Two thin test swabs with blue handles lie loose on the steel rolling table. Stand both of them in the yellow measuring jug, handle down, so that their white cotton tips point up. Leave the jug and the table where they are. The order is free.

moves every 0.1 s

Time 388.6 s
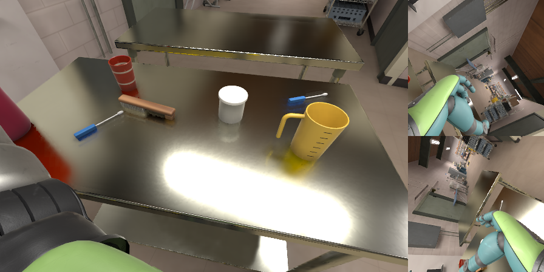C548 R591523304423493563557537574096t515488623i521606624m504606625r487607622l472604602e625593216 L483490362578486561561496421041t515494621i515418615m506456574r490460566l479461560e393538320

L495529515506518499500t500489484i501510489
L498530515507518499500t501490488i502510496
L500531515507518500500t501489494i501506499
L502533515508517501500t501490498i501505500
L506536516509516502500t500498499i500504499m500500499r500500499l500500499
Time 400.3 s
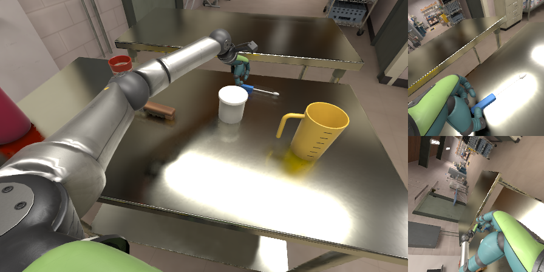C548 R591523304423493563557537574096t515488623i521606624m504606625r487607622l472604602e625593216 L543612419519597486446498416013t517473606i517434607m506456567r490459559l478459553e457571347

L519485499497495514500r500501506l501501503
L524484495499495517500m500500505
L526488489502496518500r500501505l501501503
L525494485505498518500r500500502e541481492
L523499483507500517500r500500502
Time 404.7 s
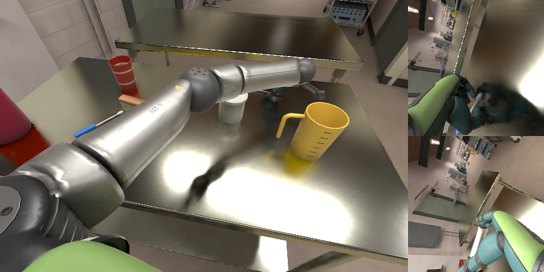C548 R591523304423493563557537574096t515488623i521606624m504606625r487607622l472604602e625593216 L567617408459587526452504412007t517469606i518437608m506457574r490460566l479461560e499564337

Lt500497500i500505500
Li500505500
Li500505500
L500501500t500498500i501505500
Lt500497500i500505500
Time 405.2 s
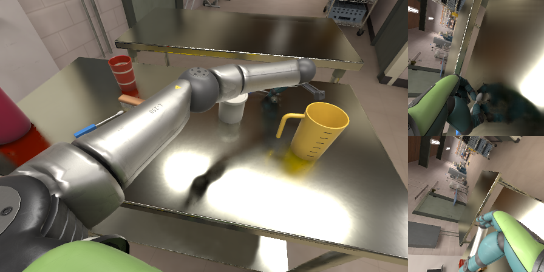C548 R591523304423493563557537574096t515488623i521606624m504606625r487607622l472604602e625593216 L567617408459587526452504412001t517466606i519444608m506457574r490460566l479461560e498564337

Lt500496500i500505500
L500502500i500504500
Lt500497500
Lt500500499i500501499
Lt501498498i501503498m500500498r500499498l500500498
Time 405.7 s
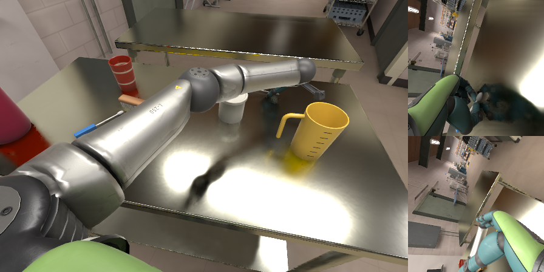C548 R591523304423493563557537574096t515488623i521606624m504606625r487607622l472604602e625593216 L567617408459587526452504412000t517464606i519447608m506457574r490460566l479461560e499564337

Lt501496497i501505497m500500497r500500497l501500497
L500501500m500500497
Lt501495498i501505498m500500497r500500497l501499497
Lt501496499i501504499m500500497r500500497
L500499500499500499500t500498499i500502500m500500497l501500498
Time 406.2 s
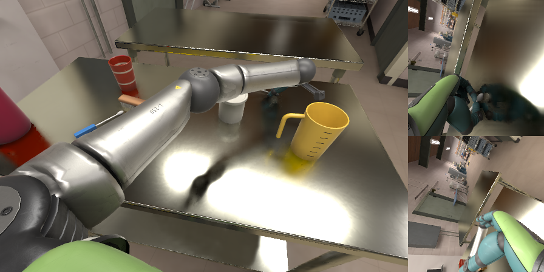C548 R591523304423493563557537574096t515488623i521606624m504606625r487607622l472604602e625593216 L567617408459587526452504412000t518463606i520448607m506457569r490460561l479460555e499564337

L499496500498500497500t500497499i500503499m500500497r500500497l500500498
L499491500496500493500i500502499m500500497l500500498
L498485501494500489500t500498499r500499498
L497480502493500487500m500499499l500499499
L495475502493500485500r500498500l500499500
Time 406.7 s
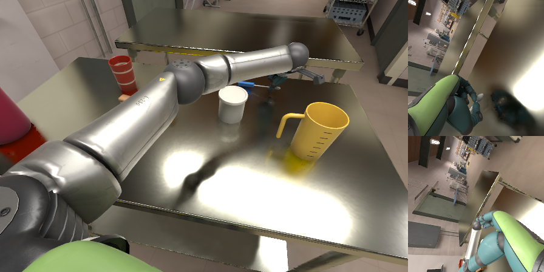C548 R591523304423493563557537574096t515488623i521606624m504606625r487607622l472604602e625593216 L567610408475595517453504412000t517463606i519448608m507456566r490459559l478460553e491561341

L494469501493501483500t501498499m500500501
L494462497493501483500
L496458491493501484500e469487510
L498456484494501485500e472486507
L499455479495501486500
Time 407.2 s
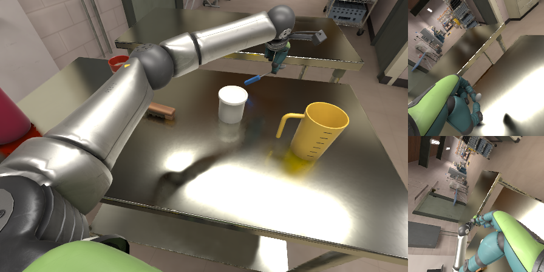C548 R591523304423493563557537574096t515488623i521606624m504606625r487607622l472604602e625593216 L566588403505600506453508412000t518464606i519448607m507456566r490458559l478459553e474556347

L502458474495501487500
L505460470495501488500t500497499
L506462467495501489500
L508464465495501490500m500499499e492490501
L510467464495500491500t501496498i501503498r500500499l500500499e496489500
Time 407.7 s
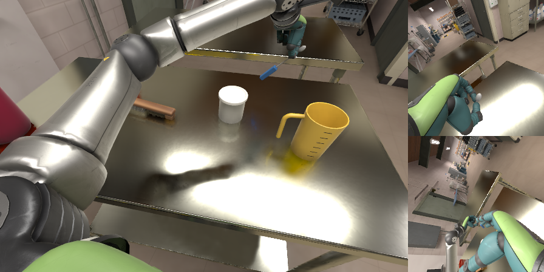C548 R591523304423493563557537574096t515488623i521606624m504606625r487607622l472604602e625593216 L570567385526596497454510412000t518463606i519448608m507456566r490458559l478459553e465551348

L510467463495500491500t500498499i500502499
L510466463495501491500
L512467463495501491500m500500501l501500501
L513468462495500491500r500500501
L515470461495500491500
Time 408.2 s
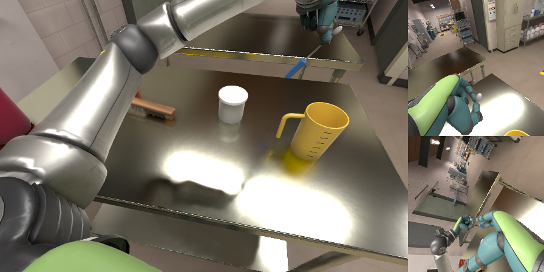C548 R591523304423493563557537574096t515488623i521606624m504606625r487607622l472604602e625593216 L577549364542590489456510411000t517463606i519448608m507456566r490458559l479459553e466547348

L516475461495500490500e510492498
L518479458494500490500
L520486457493500490500
L523493457493499490500
L524500460492498489500
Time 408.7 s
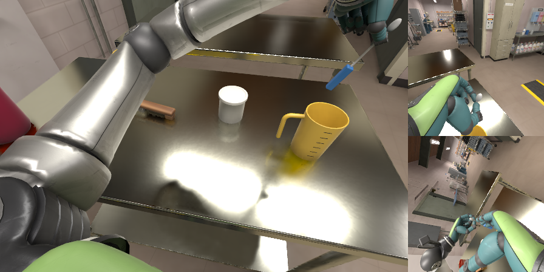C548 R591523304423493563557537574096t515488623i521606624m504606625r487607622l472604602e625593216 L588541340559578479458507409000t517463606i519448608m507455566r490458559l479459554e474546347

L520503465492498489500
L509503480493499490500e503511500
L501502493495500492500
L499502500497500496500t501497499
hold
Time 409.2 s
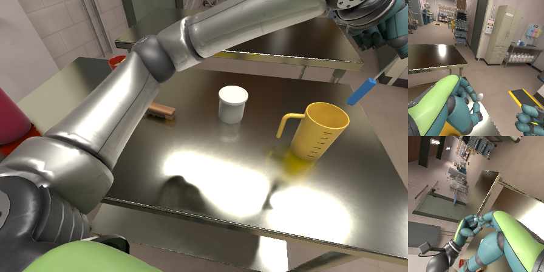C548 R591523304423493563557537574096t515488623i521606624m504606625r487607622l472604602e625593216 L592541333569567473461504408000t518463606i519448608m507455566r490458559l479459554e476551346

hold
hold
L497509499500500501500
L495519498501500502500
L495529499501499502500
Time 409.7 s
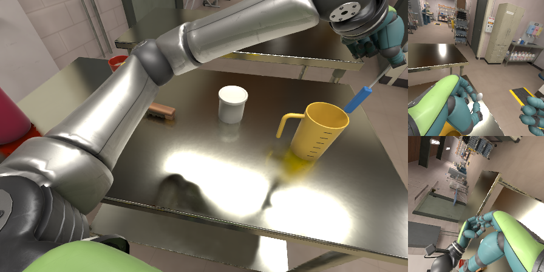C548 R591523304423493563557537574096t515488623i521606624m504606625r487607622l472604602e625593216 L591547332568568474461504408000t518463606i519448608m507455566r490458559l479459554e475553347

L497535500501499502500
L498538500501500503500e493516501
L498539501501500503500e492515501
L498539503
L498538504500500502500
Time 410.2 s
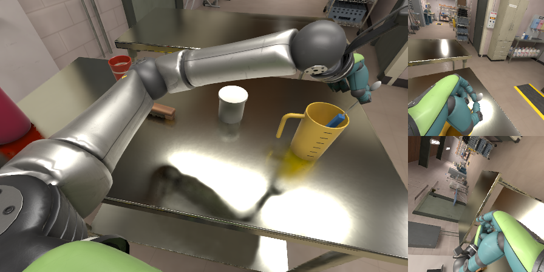C548 R591523304423493563557537574096t515488623i521606624m504606625r487607622l472604602e625593216 L589568333565571475461504408000t518463606i519448608m507455566r490458559l479459554e471563347

L497533503
L497527502
L498520502
L499514501e495505500
L499510500
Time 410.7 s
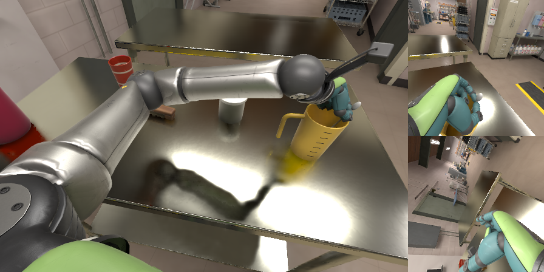C548 R591523304423493563557537574096t515488623i521606624m504606625r487607622l472604602e625593216 L588580334565572475461503408000t518463606i519448608m507455566r490458559l479459554e468570347

L499506501
L499504501
hold
hold
Lt500498499
Lt500499500i500501500
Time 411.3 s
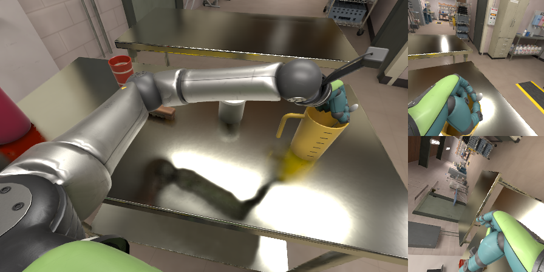C548 R591523304423493563557537574096t515488623i521606624m504606625r487607622l472604602e625593216 L588581334565572475461503408000t518463606i519448608m507455566r490458559l479459554e467571347

L500499500t500501500i500499500
L500498500501500500500t500502500
L497495501t500502500i500498500
L493492502500500500500t500503500i499497500
L486486504501501501500t500505501i499492500m500500501r500500501l500500501
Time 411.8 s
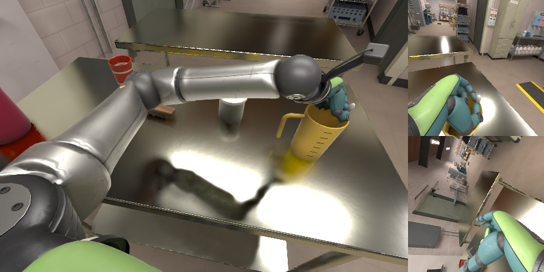C548 R591523304423493563557537574096t515488623i521606624m504606625r487607622l472604602e625593216 L586579335565572475461504408000t518466606i519446608m507455566r490458559l479459554e466570347

L480483506503504502500t500509500i499488500m500501503r500500502
L474483507506508503500t500506500i499490500m500501504l500501502
L470485508509512505500m500500505r500500502
L467488509511513506500m500500505r500500502l500500502e465483501
L466491509511514506500t500499500l500500502e463485499
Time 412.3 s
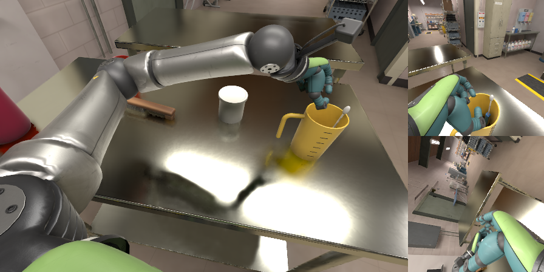C548 R591523304423493563557537574096t515488623i521606624m504606625r487607622l472604602e625593216 L572571339555580476446512416013t518473607i518434608m507456572r490458562l478460556e451563348

L465494509510514505500r500500502e462489497
L463495509510514505500l500500502
L460498510510514505500r500500502
L458499510510514505500l500500501
L457501511510514505500r500501501
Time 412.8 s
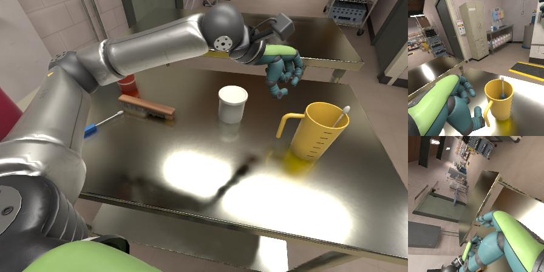C548 R591523304423493563557537574096t515488623i521606624m504606625r487607622l472604602e625593216 L550570344542589480425521437012t518472607i518434608m507456574r490458564l478460558e430559345

L457502511509514504500
L455504511509514504500r500501501l501501501
L454505510510514504500
L455506510510514504500
L454506511509513503500
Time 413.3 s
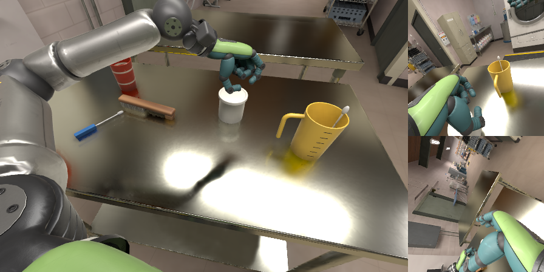C548 R591523304423493563557537574096t515488623i521606624m504606625r487607622l472604602e625593216 L525572350531594487411524462012t518472607i518434608m507456574r490459566l479461559e408558335

L453507511509513503500
L454508510509513503500
L454509511509514503500
L453510511509514503500
L453510510509513502500
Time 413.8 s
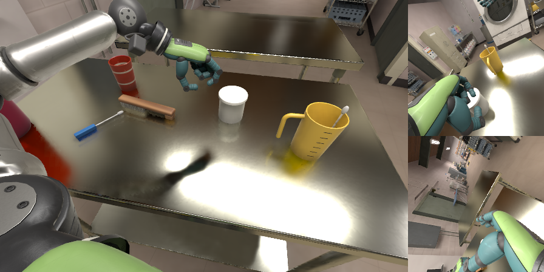C548 R591523304423493563557537574096t515488623i521606624m504606625r487607622l472604602e625593216 L500576357525597496404524490012t518472607i518434608m507456574r490459566l479461560e391556321

L452511510509513502500
L453512510509514502500
L453513511509514502500
L453513510510513501500
L454513510510513501500e489496481
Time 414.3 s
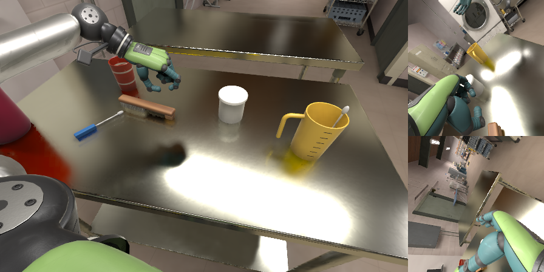C548 R591523304423493563557537574096t515488623i521606624m504606625r487607622l472604602e625593216 L474583362523597507404522517012t518472607i518434608m507456574r490459566l479461560e381550308

L454513510510514501500
L456514510510514501500
L455515509510514501500
L457515508511514500500
L458515508511514500500
